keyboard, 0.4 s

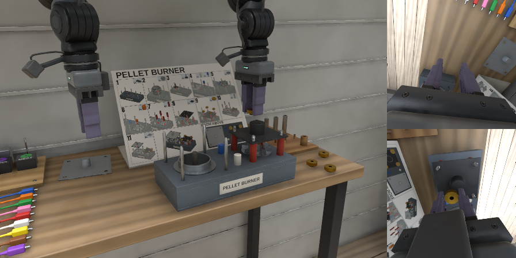R 148 196 755, 0 100 0, 50 0 -87, 29. L -218 185 587, 0 100 0, -51 0 86, 36. Base. Camera 373, -1 31 95, 100 3 0

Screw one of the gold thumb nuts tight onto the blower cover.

R> a26 f1 w5 q36 x9
